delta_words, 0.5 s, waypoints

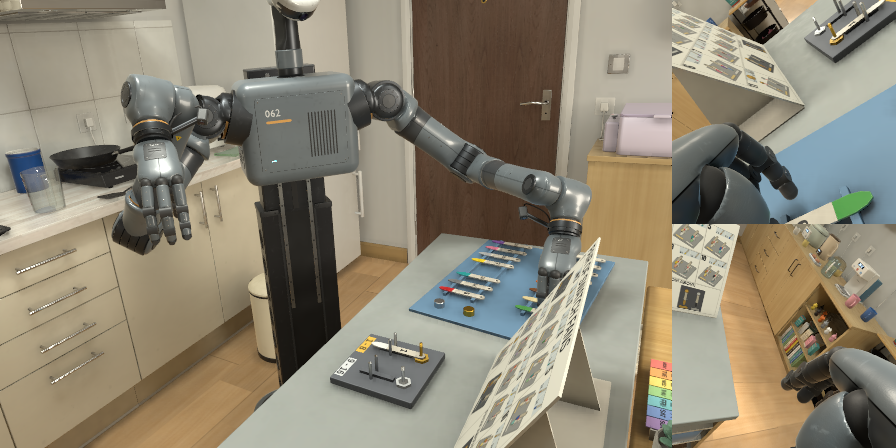R -282 271 807, 0 100 0, 28 0 -96, 96, tips 17 -13 122, 29 106 123, 6 107 125, -18 107 121. L 399 547 950, 0 100 -1, 45 1 89, 14, tips 17 -25 124, 25 -68 125, 6 -44 75, -13 -40 67. Base. Camera 596, -3 34 94, 100 7 0

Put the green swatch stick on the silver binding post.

R right 0t500500500 L down 24 away 1 tipaway 0 close 1t500500500i500500500m500500500r500500500 B500500500
